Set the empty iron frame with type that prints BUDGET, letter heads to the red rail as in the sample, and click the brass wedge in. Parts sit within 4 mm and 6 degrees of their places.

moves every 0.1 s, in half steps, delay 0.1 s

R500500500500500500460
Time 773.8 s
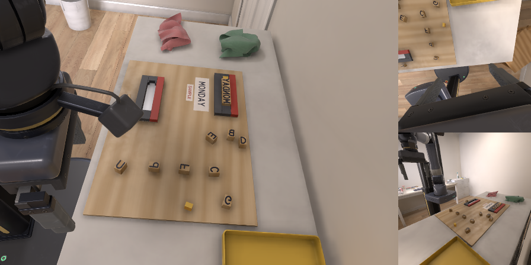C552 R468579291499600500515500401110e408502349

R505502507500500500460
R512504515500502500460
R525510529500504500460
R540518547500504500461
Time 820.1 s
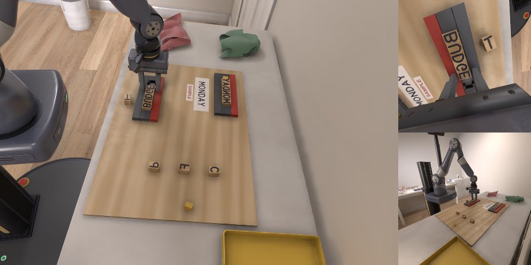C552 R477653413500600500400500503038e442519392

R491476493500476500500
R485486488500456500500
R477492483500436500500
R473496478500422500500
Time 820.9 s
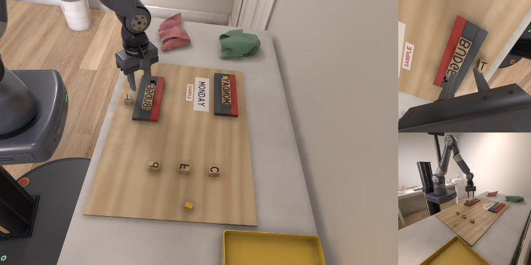C552 R469647407500600500429500429041e434513387

R470508476500414500500
R473510478500420500500
R476510481500428500500
R483506487500448500500
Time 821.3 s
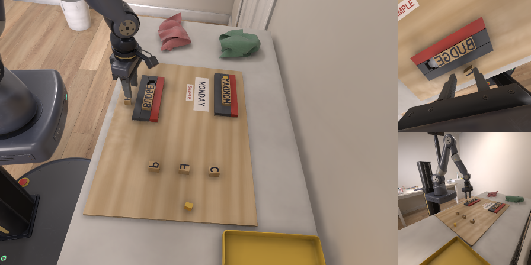C552 R463648403500600500487500401041e433512385

R488504491500466500500
R496502495500484500500
hold
hold
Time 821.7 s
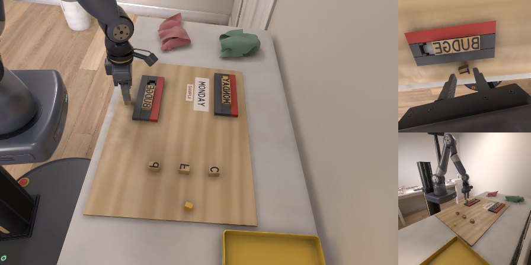C552 R460650401500600500515500401041e433512385

hold
R500512500
R500524500
R500526500
R500518500
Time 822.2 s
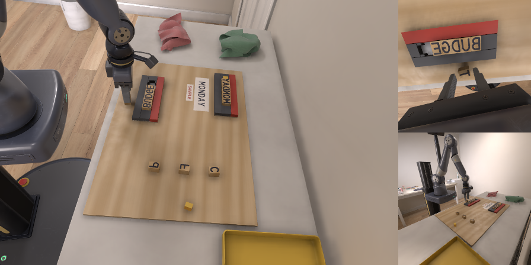C552 R460652401500600500515500401041e435513386

R500510500
hold
hold
R499498498500500500478
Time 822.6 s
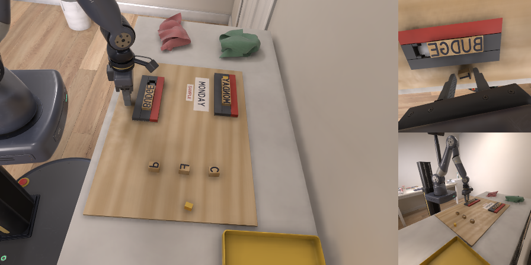C552 R460655401500600500515500401041e438515388

hold
hold
hold
hold
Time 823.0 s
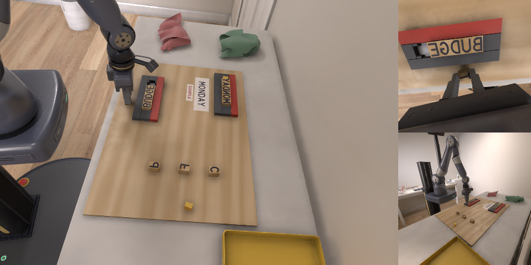C552 R460655401500600500515500401027e438515388

hold
R497478499
R499458498500498500500
R503458503500488500500
R510466509500476500500
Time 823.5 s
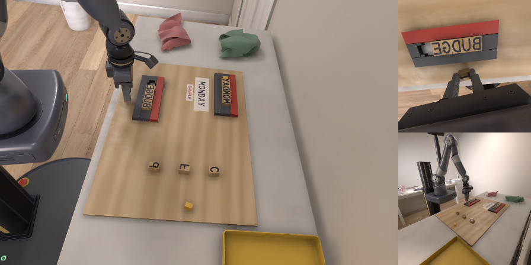C552 R460651401500600500516500401027e434512386

R517478519500456500500
R526488527500438500500
R531494534500426500500
R533496535499418498500
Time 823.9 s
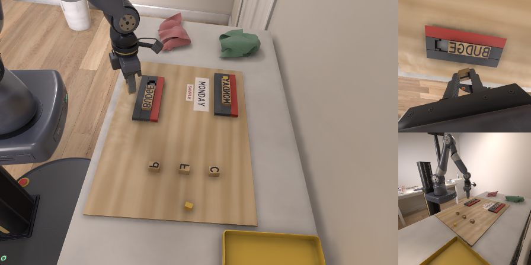C552 R464645405500600500546500411027e431511385

R533500535499416498500
R533502535500418500500
R533506535502420499500
R530508532502428499500
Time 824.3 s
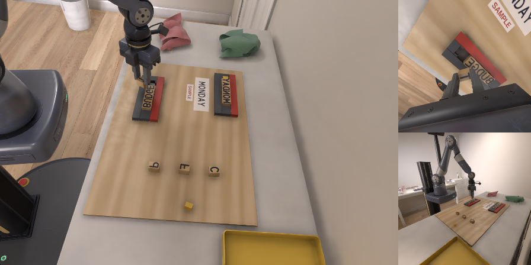C552 R472645413500600499589500455027e435514389

R521506522500448500500
R512502511500470500500
R506500504501486497500
hold
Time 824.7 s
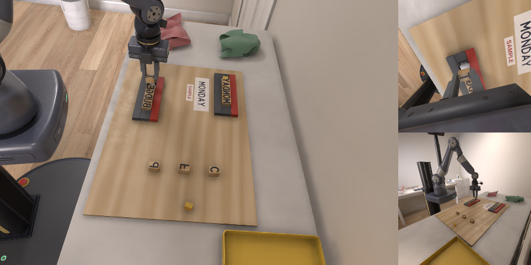C552 R477647419500600500600500494027e438517392

R499500498500500500500
hold
hold
hold
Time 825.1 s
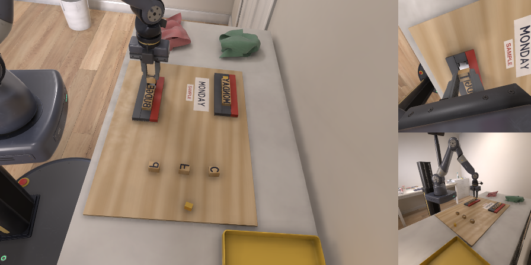C552 R477647419500600500600500496027e438517393

R497502497
R497506497500498500500
R497508499
R499508498
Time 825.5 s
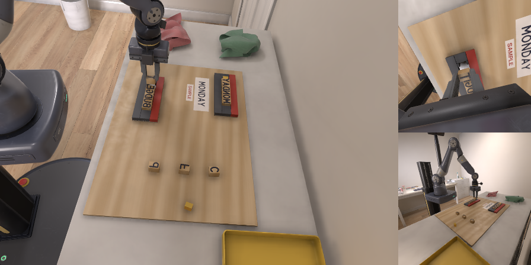C552 R477648419500600500600500497027e438517393

R499510498
R499510498
R499510498
R499510498
